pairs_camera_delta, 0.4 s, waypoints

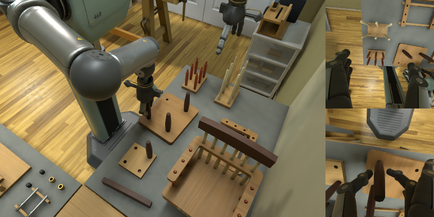R -63 0 925, 1 61 79, 35 -74 57, 31, tips 0 -25 144, 23 99 132, 0 23 146, -23 101 131. L 250 -266 847, 0 61 79, -54 67 -52, 126, tips 0 76 145, 23 -74 147, 0 -74 147, -23 -74 147. Base. Camera 823, 0 -61 -79

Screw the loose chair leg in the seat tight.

R: position x=+0 y=+0 z=-1 rotation rx=-0.1 ry=-29.4 rz=-38.5 grip=-1 thumb thumb_x=+0 thumb_y=+0 thumb_z=+0 index index_x=+0 index_y=+4 index_z=-3 middle middle_x=+0 middle_y=+0 middle_z=+0 ring ring_x=+0 ring_y=+2 ring_z=-3 | L: position x=+0 y=+0 z=+0 | base forward=+0 left=+0 turn_left=+0.0
